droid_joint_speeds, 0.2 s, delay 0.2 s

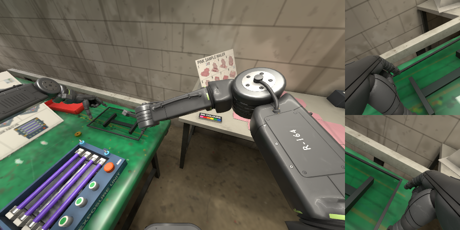R joints 106 2 -111 96 59 -69 132, 520 123 61, 11 34 -94, 95 -31 0, 61, tips 13 -11 103, 13 89 104, 5 36 63, -8 34 55, -18 33 50. L joints 103 63 -110 69 130 -54 -21, 593 383 88, -11 -32 -94, -94 33 -1, 60, tips 12 11 103, 13 -88 104, 5 -36 62, -8 -33 55, -18 -33 50. Torso joints 593. Base. Head 0 42. Camera 138 4 470, 74 0 -67, 0 -100 0

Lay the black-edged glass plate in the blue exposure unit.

[0.00, 0.00, 0.00, 0.01, 0.00, -0.01, 0.00, 0.25, 0.000, 0.000, 0.000, 0.000, 0.000, 0.000, 0.000, 0.000, 0.000, 0.000, 0.000, 0.000, 0.000, 0.000, 0.000, -0.31, -0.15, 0.16, -0.41, 0.13, -0.04, -0.29, 0.25, 0.000, 0.000, 0.000, 0.000, 0.000, 0.000, 0.000, 0.000, 0.000, 0.000, 0.000, 0.000, 0.000, 0.000, 0.000, 0.000, 0.000, 0.000, 0.00, 0.00, 0.00]
